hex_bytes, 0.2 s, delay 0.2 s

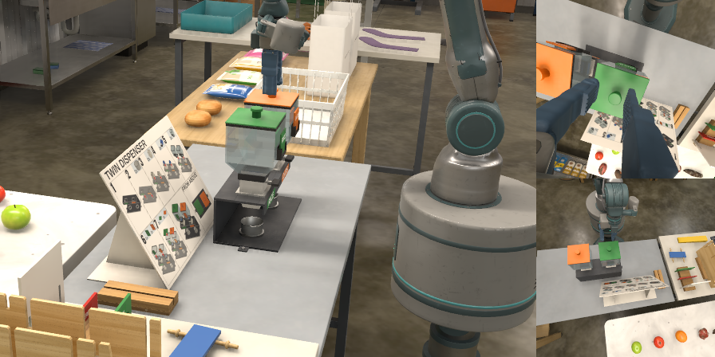R 26 492 1742, 2 100 9, -21 9 -97, 42. Base. Camera 888, 2 38 92, 100 -4 0

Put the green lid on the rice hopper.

8B17FC780800800800394800800800
